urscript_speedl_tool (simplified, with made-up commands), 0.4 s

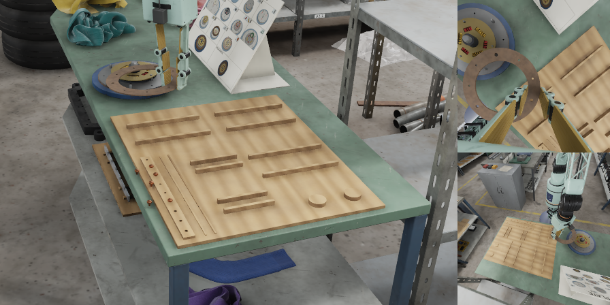R -114 808 1795, 5 100 -2, 89 -6 -45, 34. Base. Camera 919, 2 50 87, 100 -4 0

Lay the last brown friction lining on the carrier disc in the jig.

speedl(in_tool([0.044, -0.121, -0.017, -0.06, -0.05, 0.71]), a=5)
rq_move(255)
set_base([0.000, 0.000, 0.000])
